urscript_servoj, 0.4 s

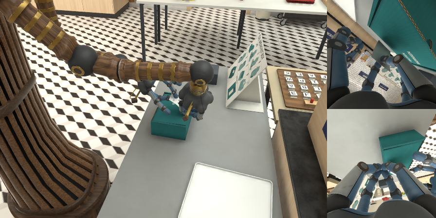R joints -14 35 30 65 9 -101 -121, 769 -144 158, -2 44 -90, -37 83 41, 3, tips 0 -13 178, 12 -1 179, 1 10 178, -12 -1 179. L joints -36 -4 5 97 -27 -36 30, 691 -37 158, 85 -20 -48, -47 12 -88, 0, tips 0 8 177, 115 0 177, 0 -7 179, -115 0 177. Torso joints 564. Base. Camera 663 -1034 841, -1 80 -60, 100 2 0
servoj([-0.2519, 0.6073, 0.5190, 1.1277, 0.1595, -1.7636, -2.1044]) # right
rq_move(251) # right
set_thumb([0.000, -0.013, 0.178]) # right
set_index([0.012, -0.001, 0.179]) # right
set_middle([0.001, 0.010, 0.178]) # right
set_ring([-0.012, -0.001, 0.179]) # right
servoj([-0.6251, -0.0642, 0.0806, 1.6956, -0.4626, -0.6348, 0.5291]) # left
rq_move(255) # left
set_thumb([0.000, 0.008, 0.177]) # left
set_index([0.115, 0.000, 0.177]) # left
set_middle([0.000, -0.007, 0.179]) # left
set_ring([-0.115, 0.000, 0.177]) # left
set_torso([0.564])
set_base([0.000, 0.000, 0.0000])

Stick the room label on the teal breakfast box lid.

servoj([-0.3317, 0.5702, 0.5257, 1.1405, 0.1774, -1.7107, -2.0405]) # right
rq_move(255) # right
set_thumb([0.000, -0.010, 0.177]) # right
set_index([0.008, -0.002, 0.177]) # right
set_middle([0.001, 0.007, 0.177]) # right
set_ring([-0.008, -0.002, 0.176]) # right
servoj([-0.6257, -0.0958, 0.0677, 1.6841, -0.5053, -0.6016, 0.5832]) # left
set_thumb([0.000, 0.002, 0.174]) # left
set_middle([-0.001, 0.003, 0.172]) # left
set_base([0.000, 0.000, 0.0003])
